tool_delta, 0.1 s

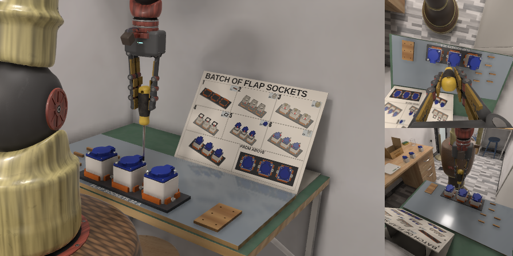R -108 307 1130, 0 100 0, -93 0 38, 31. Camera 559, 1 31 95, 100 -5 0

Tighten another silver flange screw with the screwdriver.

R501500503500500558491
